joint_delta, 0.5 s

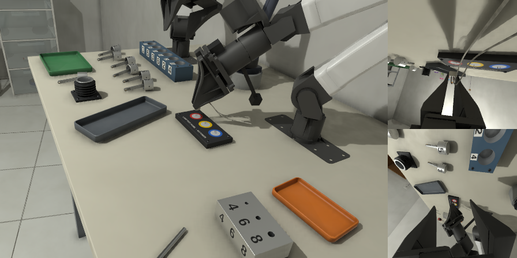R joints 68 -19 118 49 96 -36, 208 -56 953, 30 44 -84, -91 -12 -39, 75. L joints 50 -40 161 11 112 18, 255 148 846, 73 -29 -62, 37 93 0, 16. Camera 596 671 1143, -47 -72 -51, -86 50 9

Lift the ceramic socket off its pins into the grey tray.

L469614351562544546495
